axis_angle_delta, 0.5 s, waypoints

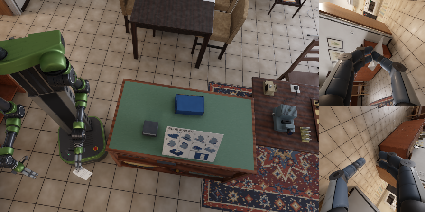R 454 -172 181, 48 54 -69, 45 53 72, 29, tips 0 -23 146, 12 23 147, -12 22 147. L 481 129 208, 97 -16 -20, -23 -18 -96, 0, tips 0 6 144, 12 -5 146, -12 -5 146. Base. Camera 856 529 1797, -40 15 -90, 25 97 5

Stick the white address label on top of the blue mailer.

right position: 0.0 0.0 0.0; gripper: 2.9; thumb: 0.0 0.0 0.0; index: 0.0 0.0 0.0; middle: 0.0 0.0 0.0
left position: 0.2 -5.8 -0.8; rotation: -0.02 -0.11 -0.99 22.3; thumb: 0.0 -0.9 -0.4; index: 0.0 0.8 -0.3; middle: 0.0 0.9 -0.4
base: 0.0 0.0 0.0
